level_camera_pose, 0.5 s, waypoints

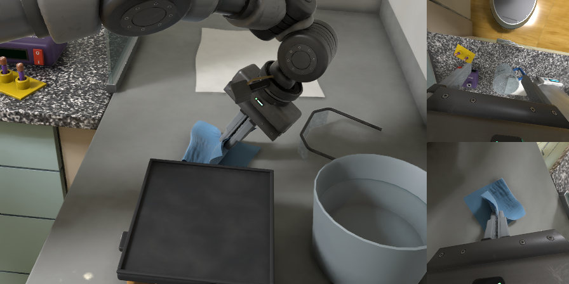R 53 514 709, -47 87 15, -70 -46 55, 3. L -545 286 880, 0 100 0, -99 0 16, 110. Camera 557, 3 59 81, 100 -5 0
R513629427453587515430454555003 L364571470500600500401500516110

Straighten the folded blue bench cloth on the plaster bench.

R513628427453587515431453555022
